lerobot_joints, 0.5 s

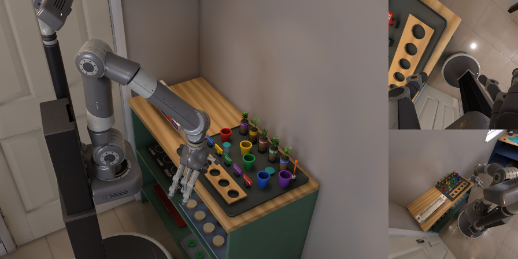R joints 8 -5 -23 134 -20 59 97, 346 -179 160, -1 -2 -100, -77 -63 2, 121, tips 0 -73 176, 30 126 155, 0 71 178, -30 126 155. Torso joints 741. Base. Camera -47 -1231 1309, 27 73 -62, 94 -35 0
{"j1.pos": 7.7, "j2.pos": -5.0, "j3.pos": -22.7, "j4.pos": 134.0, "j5.pos": -19.8, "j6.pos": 59.4, "j7.pos": 96.9, "grip.pos": 79, "thumb_x.pos": 0.0, "thumb_y.pos": -72.9, "thumb_z.pos": 175.7, "index_x.pos": 30.3, "index_y.pos": 126.2, "index_z.pos": 155.3, "middle_x.pos": 0.0, "middle_y.pos": 71.0, "middle_z.pos": 178.3, "ring_x.pos": -30.3, "ring_y.pos": 126.2, "ring_z.pos": 155.3, "t1.pos": 741.2, "forward.pos": 0.0, "left.pos": 0.0, "turn_left.pos": 0.0}

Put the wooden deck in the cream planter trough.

{"j1.pos": -0.7, "j2.pos": 4.0, "j3.pos": -15.0, "j4.pos": 127.8, "j5.pos": -14.3, "j6.pos": 56.2, "j7.pos": 74.1, "grip.pos": 79, "thumb_x.pos": 0.0, "thumb_y.pos": -73.0, "thumb_z.pos": 175.6, "index_x.pos": 30.3, "index_y.pos": 126.6, "index_z.pos": 155.8, "middle_x.pos": 0.0, "middle_y.pos": 70.6, "middle_z.pos": 177.5, "ring_x.pos": -30.3, "ring_y.pos": 126.6, "ring_z.pos": 155.8, "t1.pos": 741.2, "forward.pos": 0.0, "left.pos": 0.0, "turn_left.pos": 0.0}
